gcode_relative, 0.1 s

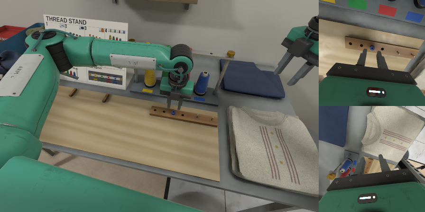R 572 -240 255, 0 0 -100, -85 -52 0, 42. L 523 73 76, 0 0 -100, 5 -100 0, 30. Base. Head 15 50. Camera 130 36 537, 62 16 -77, 25 -97 1

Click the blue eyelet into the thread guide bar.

T2 G91 G1 X-0.8 Y0.6 Z-0.8
